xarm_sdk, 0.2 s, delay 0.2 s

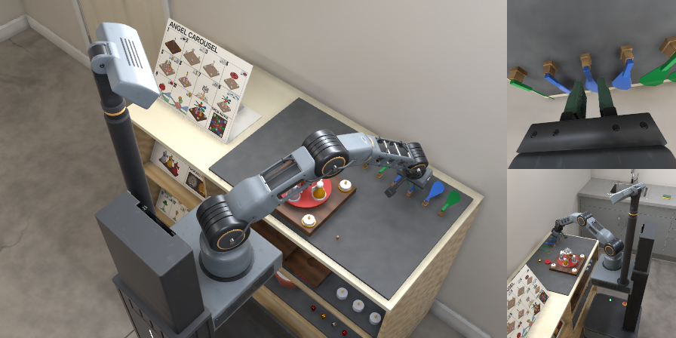R 677 -224 64, 41 0 -91, -1 100 0, 22. Base. Camera -457 -639 1421, 46 46 -76, 69 -72 -2
arm.set_servo_cartesian([677.4, -224.1, 63.7, -180.0, 24.0, -179.4])
arm.set_gripper_position(195)
base.move(0.0, 0.0, 0.0)

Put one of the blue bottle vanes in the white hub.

arm.set_servo_cartesian([679.4, -224.8, 50.0, -180.0, 23.9, -179.4])
